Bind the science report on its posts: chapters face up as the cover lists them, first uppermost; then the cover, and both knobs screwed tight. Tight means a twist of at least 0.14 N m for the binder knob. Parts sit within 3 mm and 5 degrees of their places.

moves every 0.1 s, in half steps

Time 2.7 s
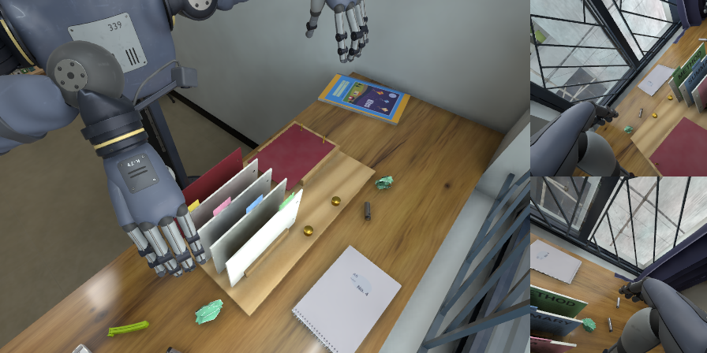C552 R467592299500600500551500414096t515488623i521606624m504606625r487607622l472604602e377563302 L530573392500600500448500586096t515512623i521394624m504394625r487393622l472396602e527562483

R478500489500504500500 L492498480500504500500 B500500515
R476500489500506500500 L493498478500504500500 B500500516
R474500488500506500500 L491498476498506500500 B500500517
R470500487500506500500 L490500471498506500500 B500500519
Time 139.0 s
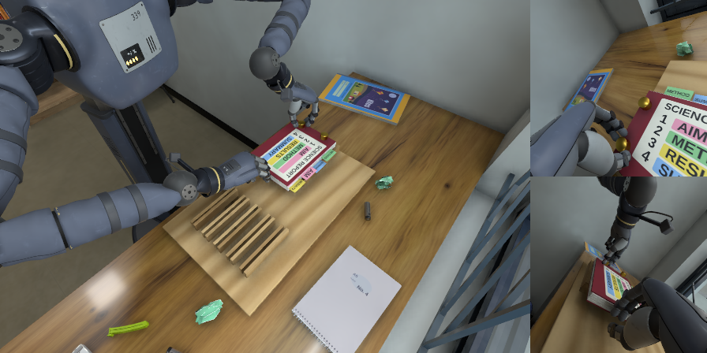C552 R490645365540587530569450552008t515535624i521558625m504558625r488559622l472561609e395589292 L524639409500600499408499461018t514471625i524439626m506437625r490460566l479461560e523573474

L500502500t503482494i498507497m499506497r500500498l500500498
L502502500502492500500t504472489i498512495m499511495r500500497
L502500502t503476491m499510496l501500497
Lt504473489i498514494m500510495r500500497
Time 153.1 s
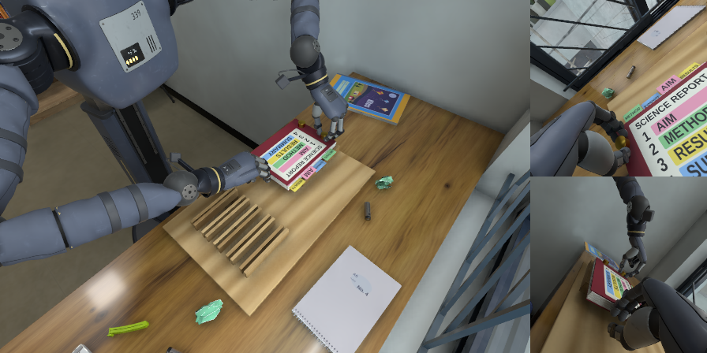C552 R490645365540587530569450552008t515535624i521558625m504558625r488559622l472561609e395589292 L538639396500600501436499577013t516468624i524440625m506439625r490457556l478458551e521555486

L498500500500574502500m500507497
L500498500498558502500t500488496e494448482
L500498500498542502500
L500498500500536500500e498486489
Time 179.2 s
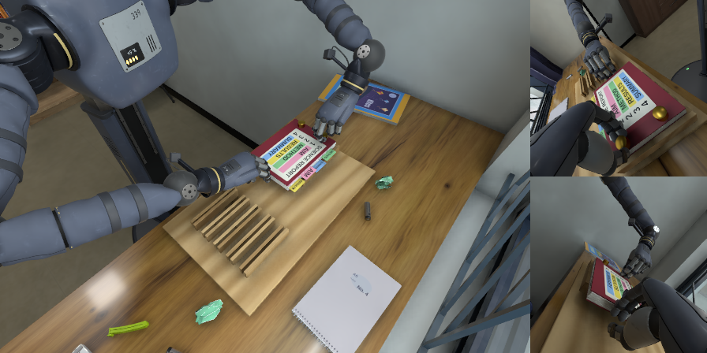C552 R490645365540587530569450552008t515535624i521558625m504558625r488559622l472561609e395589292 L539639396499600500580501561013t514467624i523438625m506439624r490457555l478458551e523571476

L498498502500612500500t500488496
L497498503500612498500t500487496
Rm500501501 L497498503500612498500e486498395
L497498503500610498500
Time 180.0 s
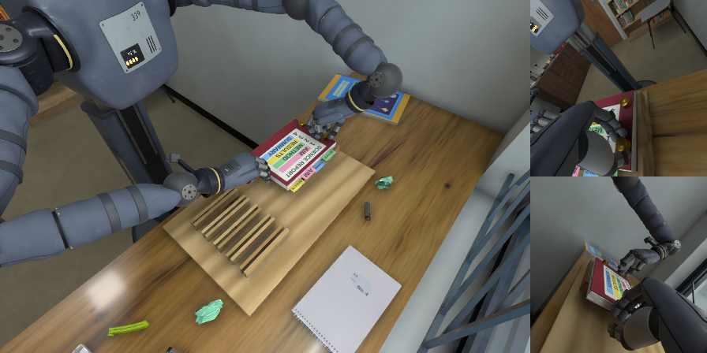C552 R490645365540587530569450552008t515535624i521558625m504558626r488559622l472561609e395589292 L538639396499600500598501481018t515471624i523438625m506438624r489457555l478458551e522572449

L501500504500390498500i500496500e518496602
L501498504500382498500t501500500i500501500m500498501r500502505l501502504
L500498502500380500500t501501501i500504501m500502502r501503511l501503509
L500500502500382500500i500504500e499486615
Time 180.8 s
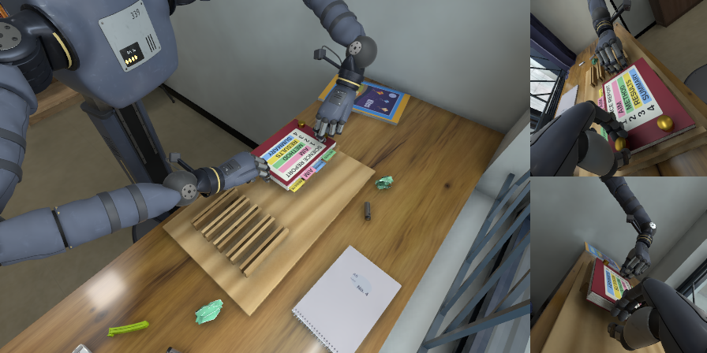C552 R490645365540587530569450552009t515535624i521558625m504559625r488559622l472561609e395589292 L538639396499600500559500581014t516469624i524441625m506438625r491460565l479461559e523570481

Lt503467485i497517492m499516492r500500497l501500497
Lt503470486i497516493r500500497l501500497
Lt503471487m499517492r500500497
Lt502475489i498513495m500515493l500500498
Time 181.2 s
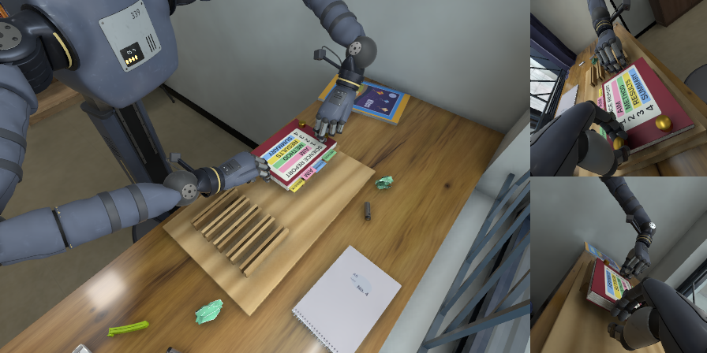C552 R490645365540587530569450552009t515535624i521558625m504559625r488559622l472561609e395589292 L538639396499600500559501581010t517466623i523443624m506438625r491460561l479461555e523570482

Lt500488496i499506498m500507497r499500500l501500500
Lt499500500i500499500m500499500r500500502l500500501
Lt499502500i500498500m500498500
L502500498500502498500t500502500i500497500m500497500l500500501
Rm499500499 Lt500502500m500498500
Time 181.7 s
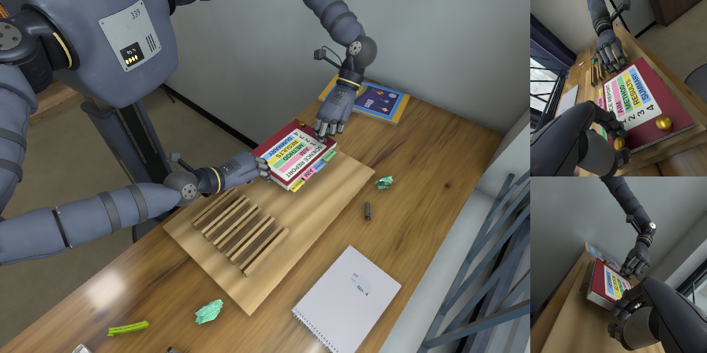C552 R490645365540587530569450552009t515535624i521558625m504559625r488559622l472561609e395589292 L538639396500600500559500581016t516469624i524440625m506435625r491460563l479461556e523570481

L501500496500502500500
Lt498500501i500498501m501501501r499500503l500500503
Rm501500500 L500502498502502500500t499497501m501504501
Rm501500501 Lt499501500i500499500m501505500
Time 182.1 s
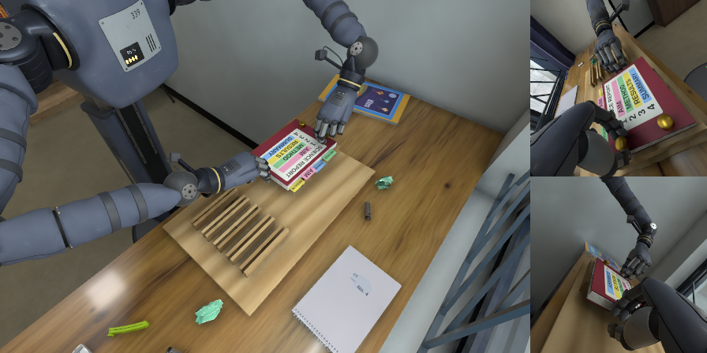C552 R490645365540587530569450552009t515535624i521558625m503559624r488559622l472561609e395589292 L539639395500600500560500580019t515470625i524437626m506436626r490460565l479461559e523570480

Lt500497499i500502499m500502499l500500501
Lt501481494i498510497m499507496r500500499l500500499
L500500502t503470489i498514495m499512494r500500497l501500497
Rm500499500
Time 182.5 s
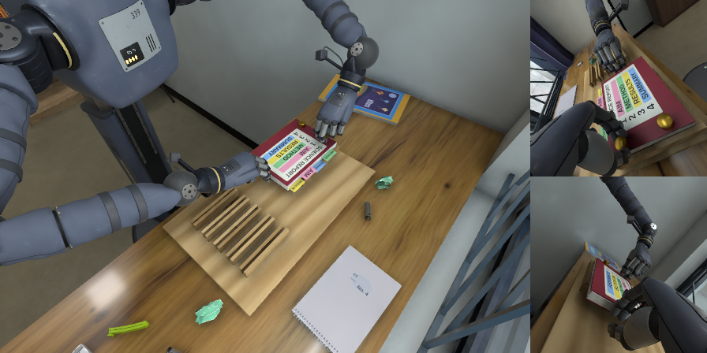C552 R490645365540587530569450552009t515535624i521558625m504559625r488559622l472561609e395589292 L539639396500600501560500580013t515468624i524439625m506439624r490460564l479461558e523570480

Li498513495r500500497l501499497
Lt503475490i497513496r500500497
Lt502477491i497512496m500511495l500500498
Lt502478492i498511496m500510496r500499497l500500498
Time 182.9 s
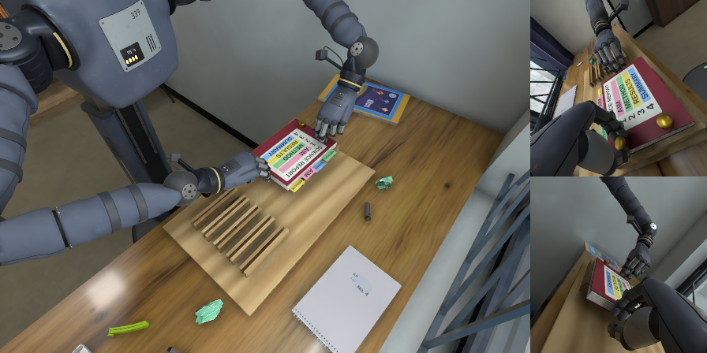C552 R490645365540587530569450552008t515535624i521558625m504558625r488559622l472561609e395589292 L539639396500600501560500580013t515467624i524440625m506439625r490460561l479460555e523570480

Lt502480492i498510496m500509496l500499498
Lt502483494i498509497m499507497r500499497l500499498
Rm500501500 L498498500498508500500t501484494i498508497l500499498
L500498500498532500500r500499498
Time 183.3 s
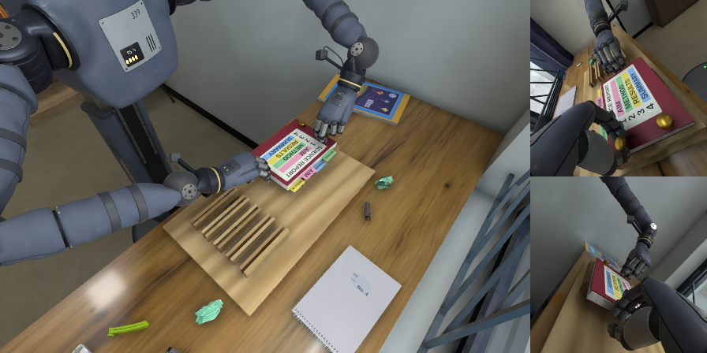C552 R490645365540587530569450552008t515535624i521558625m504558625r488559622l472561609e395589292 L539639396500600500562500578013t515468624i524440625m506439625r490459557l478459552e523570480

L500498498500554500500l500499499
L500498498500564500500t502482494i498510497m500508497r500499499e505504431
L498498498500566500500t500479492i498512496m500509496r500499499
L498496500500566500500t499475490i498514495m500509496
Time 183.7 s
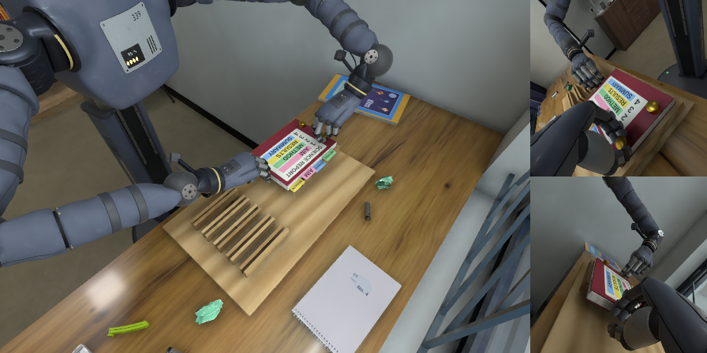C552 R490645365540587530569450552009t515535624i521558625m504558625r488559622l472561609e395589292 L539639395500600500589500545012t519467624i523439625m505441624r490458556l478458551e524572468

L500498502500558500500t497473489i498515495m500509496
L500498502500534500500
Lt496476490i498514495
Lt495478491i498513495m501508496
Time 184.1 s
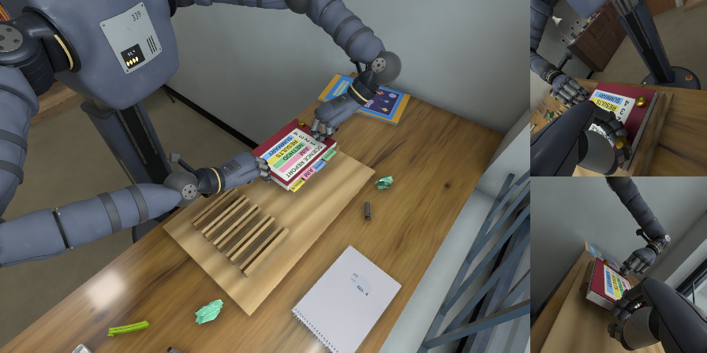C552 R490645365540587530569450552009t515535624i521558625m504559625r488559622l472561609e395589292 L539639395499600499598501519011t519466624i524440625m505441625r490458556l478458551e524573460

Lt494480492i498511496m501506497
L498500500500506498500t493483493i498510496m501505497
L500498500500518498500t493483494
L500498500500528498500t494483494m500505498e496492471
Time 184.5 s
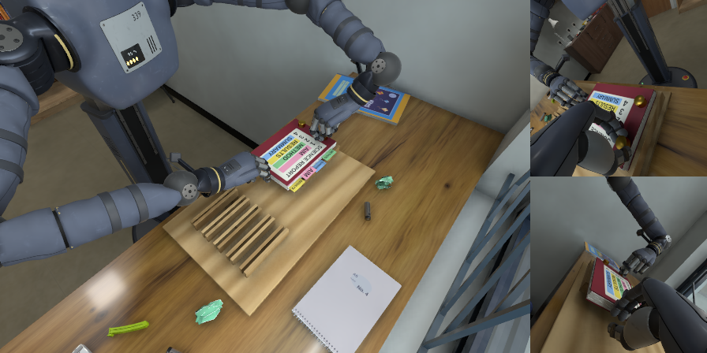C552 R490645365540587530569450552009t515535624i521558625m504559625r488559622l472561609e395589292 L539639395499600500599501514012t518467624i524439625m506440624r490458556l478458551e523573458

L500498500500532500500t494481493i498511496m500506497
L500498500502530500500t495480492m500507497
Li498512496
L498498502500506500500t495479492m500508497
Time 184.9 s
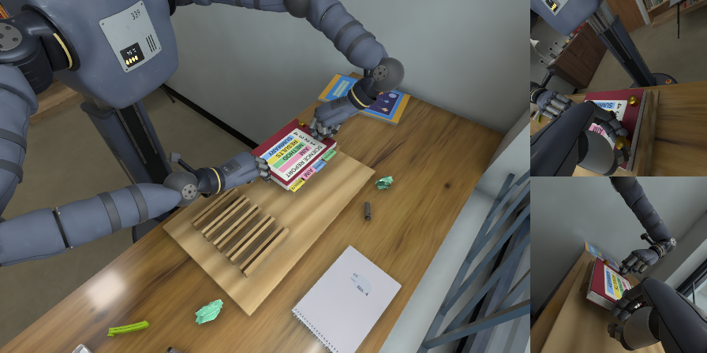C552 R490645365540587530569450552009t515535624i521558625m504559625r488559622l472561609e395589292 L539639395499600500600501496012t517467624i524439625m506440625r490458556l478458551e523572453

Li497513496
hold
hold
Rm500499500 L498496502500526498500t494481493i498511496m501506497
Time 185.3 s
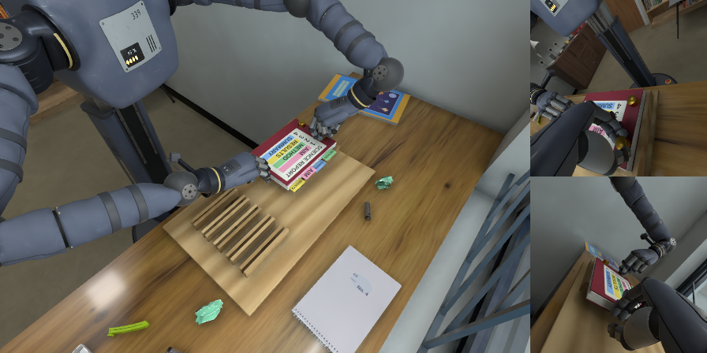C552 R490645365540587530569450552009t515535624i521558625m504559625r488559622l472561609e395589292 L539639395499600500600501495012t517467624i524440625m505440625r490458556l478458551e523572453

L498496502500552498500
Rm500499500 L498496500500564498500t493482493m501505498
Rm500501500 L498498500500564500500t493483493i498510496e487486458
Rm500501500 L500498500500564500500t493483494m500504498
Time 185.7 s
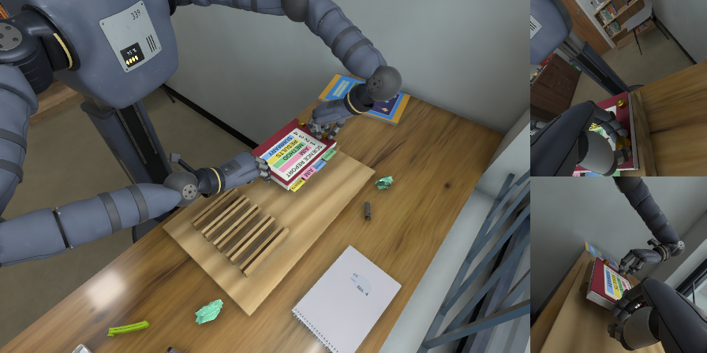C552 R490645365540587530570450552008t515535624i521558625m504558625r488559622l472561609e395589292 L539639395500600500589500455012t516468624i524440625m506440625r490458556l478458551e521571445

L500496502500560500500t493483494
L500496502500538498500t494482493m500505497
Lt496481493i498512496
L500498502500502500500
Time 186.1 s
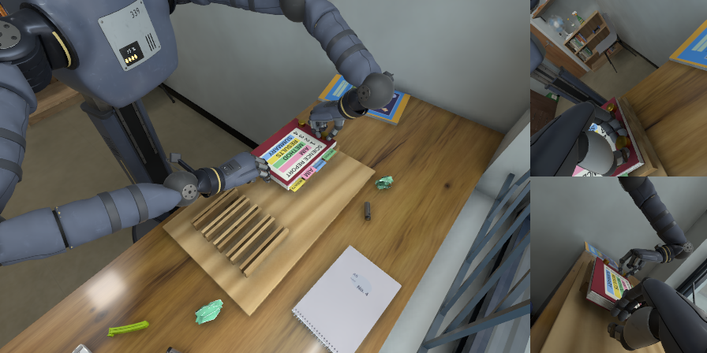C552 R490645365540587530569450552009t515535624i521558625m504559625r488559622l472561609e395589292 L539639395500600500573500432013t515467624i523439625m506440625r490458556l478458551e520570441

Lt496479492i498513495m500506497
Lt497484495i499510497m500505498
L500498502500496500500t499495498i500503499m500502499
L499498504500486500500t500501500i500499500m500499500
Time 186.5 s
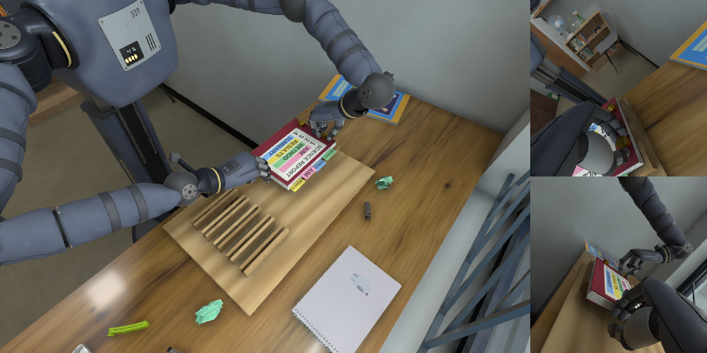C552 R490645365540587530569450552009t515535624i521558625m504559625r488559622l472561609e395589292 L539639395500600500574500433013t515468624i524439625m505440625r490458556l478458551e520570441

L499500504500446500500t500502500i499498500m500497500
L500500502500404500500t500503500i499496500m500496500e515508552
L500500502500384500500t500502500i500496500m500496500
L500498502500382500500e520502603
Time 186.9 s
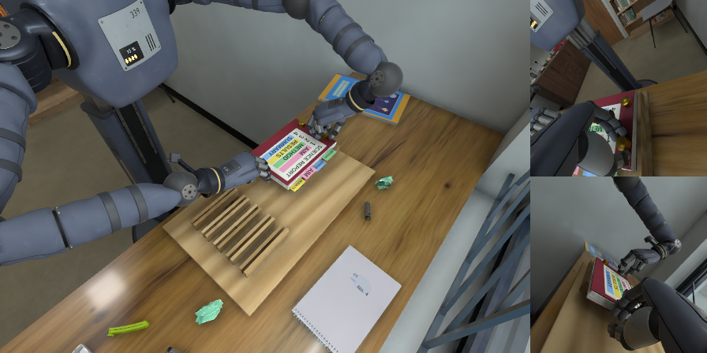C552 R490645365540587530569450552009t515535624i521558625m504559625r488559622l472561609e395589292 L539639396500600501599500485021t514472624i523435625m505436625r490458556l478458551e522572451

L498498502500380500500r500502502l500501501
L498498500498380500500m501499500r500502506l500500503e509492625
L498500500498380500500t501501500m501499500l500501504
L500498500498382500500e495476607
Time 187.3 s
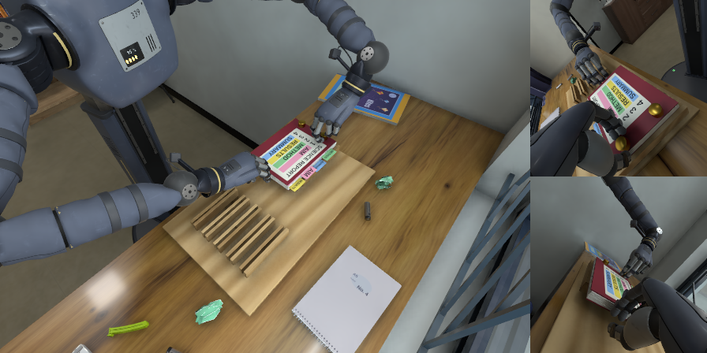C552 R490645365540587530569450552009t515535624i521558625m504559625r488559622l472561609e396589292 L539639396501600501575499567023t515472624i524434625m506434625r490460561l478459554e524571476

L498498500498396502500r500500502l501502504
L498498498498412502500r500500502
Re500502500 L498500498498422500500r500500502l501501503e492458537
L498498498498434498500r500500502e495440515
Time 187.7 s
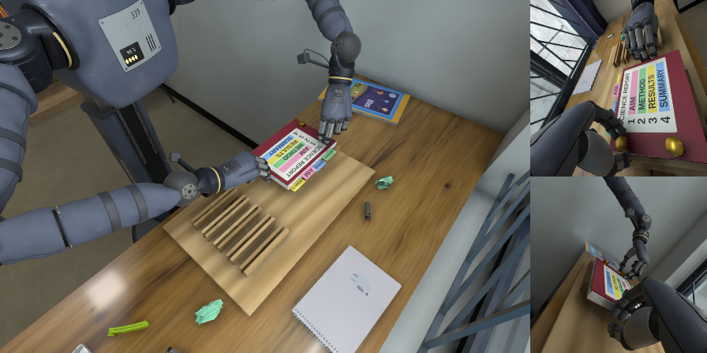C552 R490645365540587530569450552009t515535624i521558625m504559625r488559622l472561609e395589292 L539639396500600501515499599024t515473624i524434625m506434625r490460564l479461558e521564489

L498498498498444500500r500500502l500500502
L498498500500450500500r500500502l500500501
L498500500500452502500e499470496
L498500500500452502500e500504508
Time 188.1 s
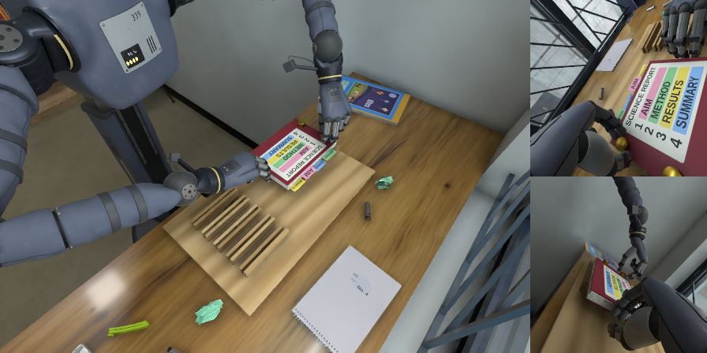C552 R490645365540587530569450552009t515535624i521558625m504559625r488559622l472561609e395589292 L538639395500600500477500597024t515473624i524434625m506434625r490460566l479461560e521553488

L500502502502446500500e501538515
L502502500502436500500e501550513
L504498499500430498500
L502498498498422498500
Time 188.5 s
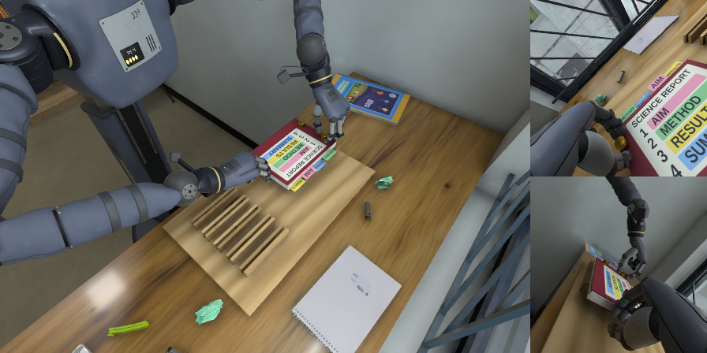C552 R490645365540587530569450552009t515535624i521558625m504559625r488559622l472561609e395589292 L538639396499600501437499578024t515473624i524434625m506434625r490460566l479461560e521561490

L500500498500406498500
L500500498500390500500e513518421
L500500498500384500500
L500500498502382498500e505520393
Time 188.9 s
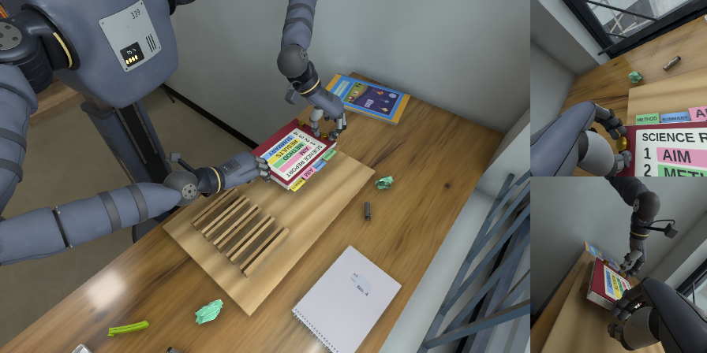C552 R490645365540587530569450552009t515535624i521558625m504559625r488559622l472561609e395589292 L539639396499600499401500513024t515473624i524434625m506434625r490460566l479461560e524566476

L500502500502380500500
L500500500502380500500e491526400
L498502500502380500500e487510403
L498500500502398500500t500495500i500505500m500504500e486484415
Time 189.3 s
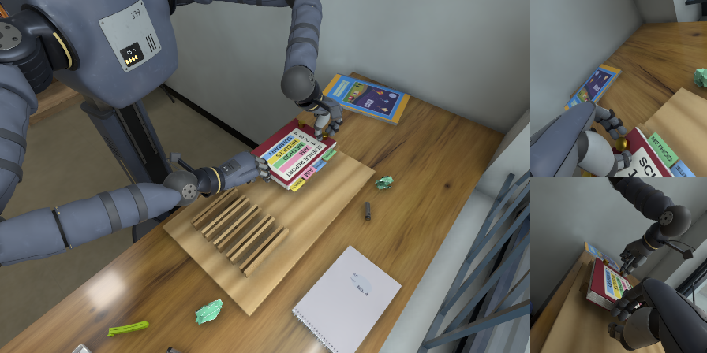C552 R490645365540587530569450552009t515535624i521558625m504559625r488559622l472561609e395589292 L539639396500600499427500432024t515473624i524434625m506434625r490460566l479461560e523571456

L498498500502444500500
L500498500502482500500i500505500m500504500
Lt500496500i500504500m500499500
Lt501488496i499506498m500505498r500500499l500500499
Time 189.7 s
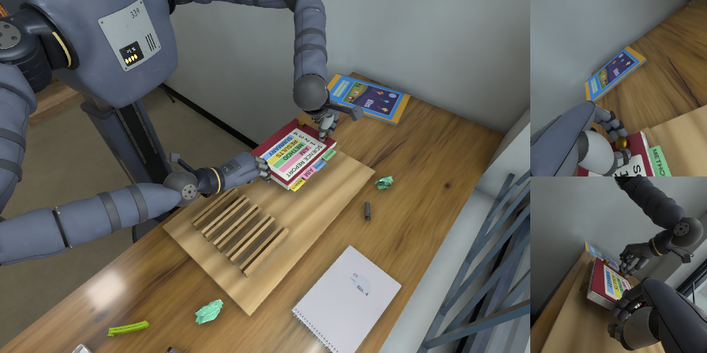C552 R490645365540587530569450552009t515535624i521558625m504559625r488559622l472561609e395589292 L539639396500600501446500416017t515470625i524439626m506437625r490460566l479461560e522569450

Lt503472489i498512495m499512494r500500497l501500497
Lt504465483i497515493m499516492
L500498502t503472488i498513495m499512495r500500497l501499497
Lt503472488i498513495m499513495r500500497l501500497
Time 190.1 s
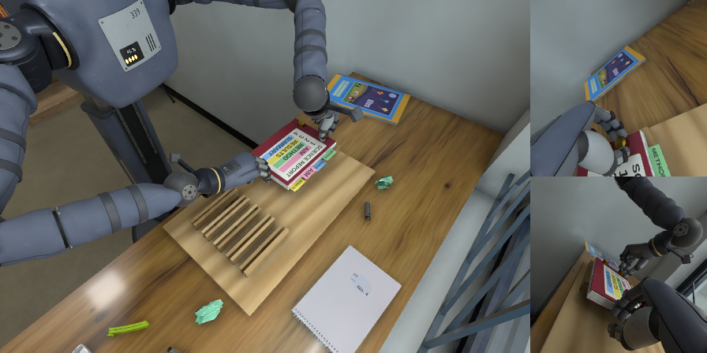C552 R490645365540587530569450552009t515535624i521558625m504559625r488559622l472561609e395589292 L539639395500600501446501416012t516467624i524440625m506438624r490460563l479461556e522569450

Lt503469486i498515494m499514494r500500497l500500498
Lt503471487i497513495r500500497l500500498
L500496502498512500500t502474489i497512496m500511495r500500497l500500498
L500496502498540500500t502476490i497511496m501510496l500499498e507482524
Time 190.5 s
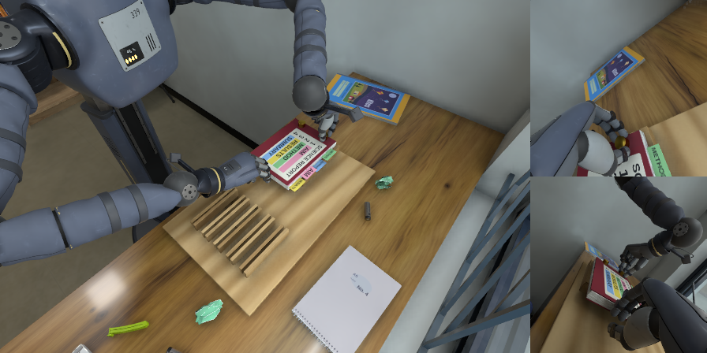C552 R490645365540587530569450552009t515535624i521558625m504559625r488559622l472561609e395589292 L539639395500600501443500418011t516466624i524440625m505439624r491460559l479461553e522569450

L500496500498564500500t501477491r499499498l500499498
L500496500498574500500t500478491i498511496m501509496
L502496500500576500500t496478492m500507497l500499499e508474549
L502498500500576500500t494479492r500499499
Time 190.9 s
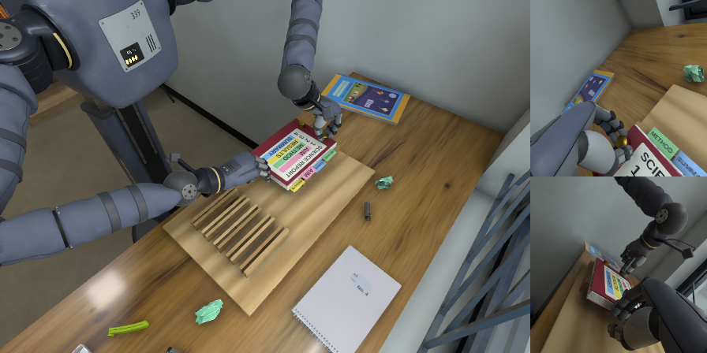C552 R490645365540587530569450552009t515535624i521558625m504559625r488559622l472561609e395589292 L538639396500600501410500456011t521467624i524439625m506441624r490459557l479459552e524564459

L500496498498564500500t493479492m500505498l500499499
L500496498498536500500t492481493i498510497m501503499r500499499
Li498511496m501504498r500498499
L500498498t492480492
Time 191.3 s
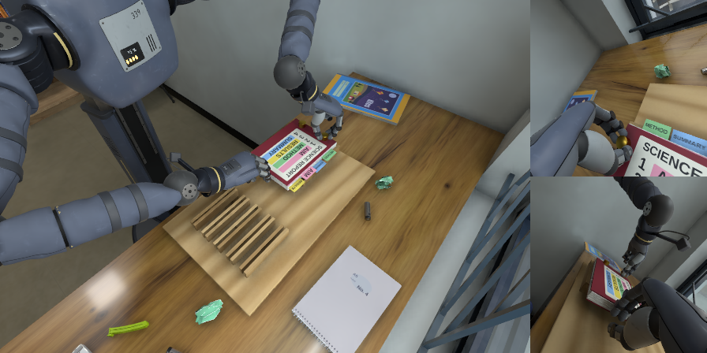C552 R490645365540587530569450552009t515535624i521558625m504558625r488559622l472561609e395589292 L538639395500600500401500484012t519467624i524439625m506440624r490458556l478458551e524562466

hold
Lt496488496i499506498m500504498
Lt500498500i500501500m500501500r500501500
Lt501501500i500499500m500499500
Lt500502500i500497500m500498500
Lt499503500i500496500m500497500
